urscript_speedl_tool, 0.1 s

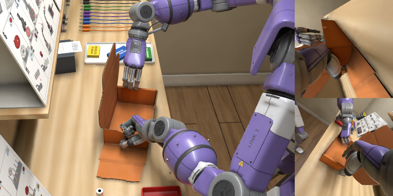R -10 815 1124, -9 100 1, -12 0 -99, 47, tips 15 16 125, 21 78 125, 4 78 125, -12 78 121. L -53 894 918, -79 61 -1, -7 -9 -99, 0, tips 18 -40 106, 19 -54 108, 7 -45 63, -10 -43 56. Base. Camera 909, 2 62 79, 100 -4 0

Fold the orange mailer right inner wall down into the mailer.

speedl(in_tool([0.008, 0.037, 0.081, 0.31, 0.43, -0.02]), a=5) # right
rq_move(111) # right
set_thumb([0.000, -0.017, 0.000]) # right
set_index([0.001, 0.013, -0.002]) # right
set_middle([0.000, 0.017, 0.001]) # right
set_ring([0.000, 0.017, 0.000]) # right
speedl(in_tool([0.000, 0.000, 0.000, 0.00, 0.00, 0.00]), a=5) # left
rq_move(255) # left
set_thumb([0.000, 0.000, 0.000]) # left
set_index([0.000, 0.000, 0.000]) # left
set_middle([0.000, 0.000, 0.000]) # left
set_ring([0.000, 0.000, 0.000]) # left
set_base([0.000, 0.000, 0.00])
